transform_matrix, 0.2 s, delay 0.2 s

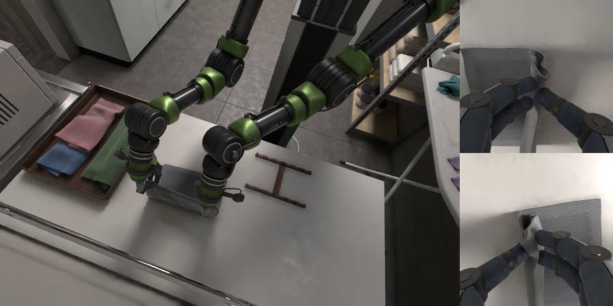R 672 -368 952, 0 0 -100, -100 0 0, 3, tips 0 -13 144, 12 6 147, -12 6 145. L 681 -170 976, 0 0 -100, 100 0 0, 0, tips 0 8 145, 12 -8 147, -12 -10 147. Base. Camera 861 -110 1628, -48 -8 -87, -32 94 9
right matrix: -0.004 -1.000 -0.001 0.672 -1.000 0.004 0.002 -0.368 -0.002 0.001 -1.000 0.952; gripper: 0.003; thumb: 0.000 -0.013 0.144; index: 0.012 0.006 0.147; middle: -0.012 0.006 0.145
left matrix: 0.001 1.000 0.003 0.681 1.000 -0.001 -0.003 -0.170 -0.003 0.003 -1.000 0.976; gripper: 0.000; thumb: 0.000 0.008 0.145; index: 0.012 -0.008 0.147; middle: -0.012 -0.010 0.147
base: 0.000 0.000 0.000

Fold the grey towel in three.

right matrix: -0.004 -0.999 0.038 0.666 -1.000 0.004 0.002 -0.368 -0.002 -0.038 -0.999 0.953; gripper: 0.000; thumb: 0.000 0.000 0.139; index: 0.012 -0.005 0.141; middle: -0.012 -0.004 0.141
left matrix: 0.001 0.999 0.043 0.674 1.000 0.000 -0.003 -0.170 -0.003 0.043 -0.999 0.967; thumb: 0.000 -0.008 0.138; index: 0.012 0.005 0.141; middle: -0.012 0.003 0.141
